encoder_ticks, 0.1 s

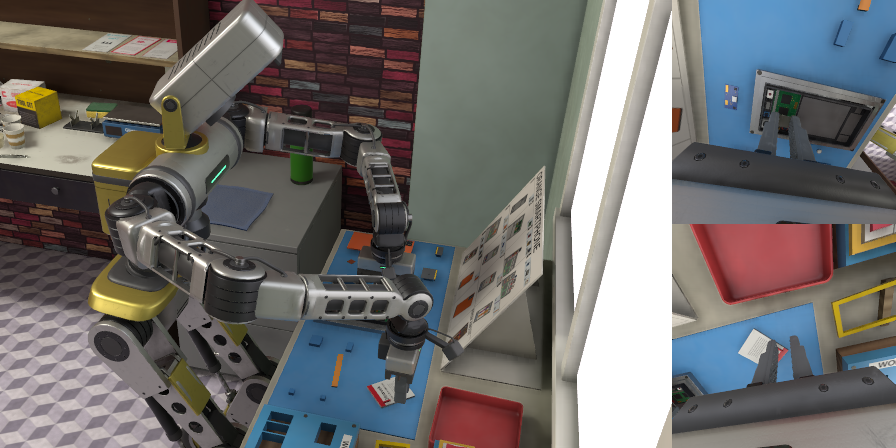R joints 98 36 -111 72 -79 76 35, 545 -242 54, 0 0 -100, -2 -100 0, 18. L joints 84 15 -91 84 85 -87 -20, 459 17 40, -1 0 -100, -100 0 1, 16. Torso joints 350. Base. Camera 658 -1200 994, -21 82 -53, 97 26 2
3159,2458,785,2873,1150,2914,2447,18,3001,2215,1008,3004,3010,1061,1816,16,350,0,0,2048

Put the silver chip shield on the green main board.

3159,2458,785,2873,1150,2914,2447,18,2991,2203,1004,2987,3001,1070,1815,14,350,0,0,2048
